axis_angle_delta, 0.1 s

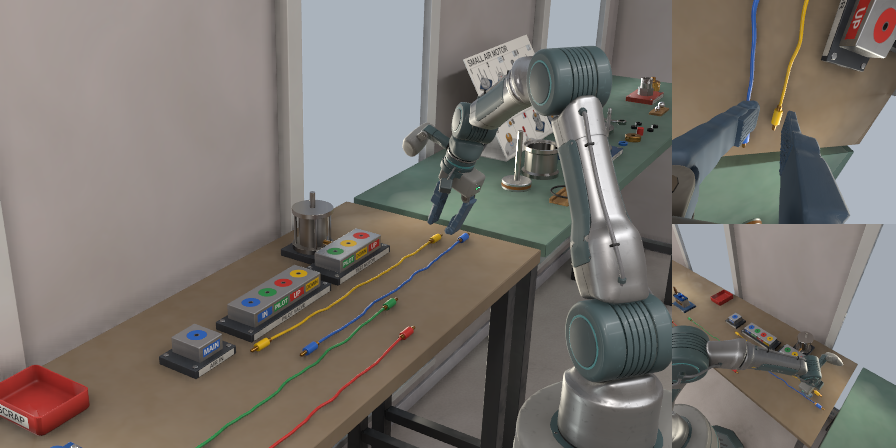R 377 -538 915, 29 -19 -94, 85 -40 35, 32. Camera 173 1267 1664, 21 -90 -39, -97 -23 0

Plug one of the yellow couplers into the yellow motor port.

position: 0.1 -0.1 -0.3
